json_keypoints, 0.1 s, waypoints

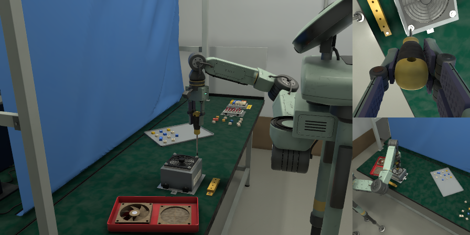R 600 -242 271, 0 0 -100, 94 -34 0, 30. Base. Camera 240 1002 712, 32 -89 -31, -94 -34 -2
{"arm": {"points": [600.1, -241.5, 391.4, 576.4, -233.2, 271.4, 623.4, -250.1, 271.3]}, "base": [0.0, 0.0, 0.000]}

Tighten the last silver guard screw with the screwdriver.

{"arm": {"points": [600.6, -241.2, 391.4, 581.7, -249.2, 271.5, 619.2, -233.4, 271.4]}, "base": [0.5, -0.1, 0.000]}
